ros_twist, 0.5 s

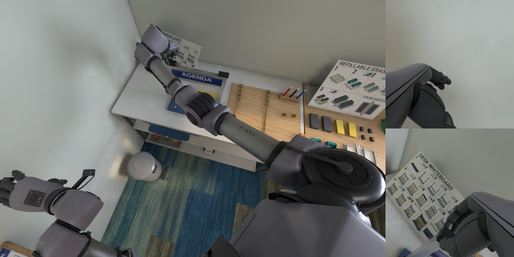R 727 -385 338, 1 -4 -100, 54 -84 4, 14, tips 16 33 124, 22 62 125, 5 61 125, -12 43 56, -28 40 51. L 560 273 397, 65 28 -71, -56 -45 -69, 96, tips 15 12 123, 26 -105 124, 5 -106 125, -16 -106 122, -40 -102 103. Base. Camera 202 -41 869, 29 -28 -92, -70 -71 0

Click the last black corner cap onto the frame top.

right_twist: {linear: {x: 0.001, y: 0.000, z: -0.020}, angular: {x: 0.01, y: 0.01, z: -0.01}}
right_gripper: {position: 0.000}
right_thumb: {thumb_x: 0.000, thumb_y: 0.000, thumb_z: 0.000}
right_index: {index_x: 0.000, index_y: 0.000, index_z: 0.000}
right_middle: {middle_x: 0.000, middle_y: 0.000, middle_z: 0.000}
right_ring: {ring_x: 0.000, ring_y: 0.000, ring_z: 0.000}
right_little: {little_x: 0.000, little_y: 0.000, little_z: 0.000}
left_twist: {linear: {x: 0.000, y: 0.000, z: 0.000}, angular: {x: 0.00, y: 0.00, z: 0.00}}
left_gripper: {position: 0.096}
left_thumb: {thumb_x: 0.000, thumb_y: 0.000, thumb_z: 0.000}
left_index: {index_x: 0.000, index_y: 0.000, index_z: 0.000}
left_middle: {middle_x: 0.000, middle_y: 0.000, middle_z: 0.000}
left_ring: {ring_x: 0.000, ring_y: 0.000, ring_z: 0.000}
left_little: {little_x: 0.000, little_y: 0.000, little_z: 0.000}
cmd_vel: {linear: {x: 0.000, y: 0.000}, angular: {z: 0.000}}
